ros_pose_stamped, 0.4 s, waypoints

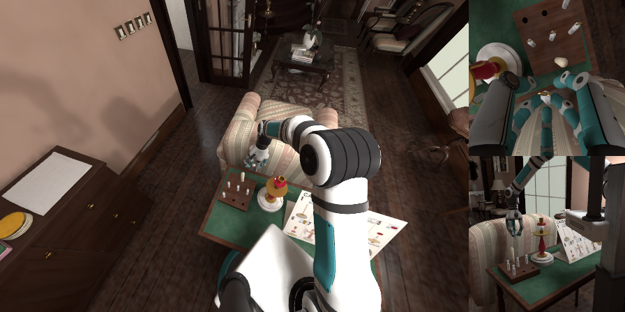R 386 456 965, -19 0 -98, 76 63 -15, 33, tips 0 -30 147, 29 -10 147, 8 10 146, -18 25 146, -12 -4 147. Base. Camera -7 239 1705, 40 38 -83, 69 -73 0
pose: {position: {x: 0.3857, y: 0.4565, z: 0.9646}, orientation: {x: -0.430, y: -0.898, z: 0.043, w: 0.086}}
gripper: {position: 0.0329}
thumb: {thumb_x: 0.0000, thumb_y: -0.0302, thumb_z: 0.1468}
index: {index_x: 0.0291, index_y: -0.0096, index_z: 0.1469}
middle: {middle_x: 0.0079, middle_y: 0.0096, middle_z: 0.1463}
ring: {ring_x: -0.0180, ring_y: 0.0249, ring_z: 0.1464}
little: {little_x: -0.0118, little_y: -0.0043, little_z: 0.1470}
base: {forward: 0.0000, left: 0.0000, turn_left: 0.000}

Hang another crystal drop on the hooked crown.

pose: {position: {x: 0.4226, y: 0.4299, z: 0.9562}, orientation: {x: -0.224, y: -0.962, z: 0.119, w: 0.096}}
gripper: {position: 0.0181}
thumb: {thumb_x: 0.0000, thumb_y: -0.0303, thumb_z: 0.1472}
index: {index_x: 0.0294, index_y: -0.0097, index_z: 0.1470}
middle: {middle_x: 0.0022, middle_y: 0.0040, middle_z: 0.1420}
ring: {ring_x: -0.0181, ring_y: 0.0243, ring_z: 0.1463}
little: {little_x: -0.0061, little_y: -0.0004, little_z: 0.1436}
base: {forward: -0.0001, left: -0.0001, turn_left: 0.000}
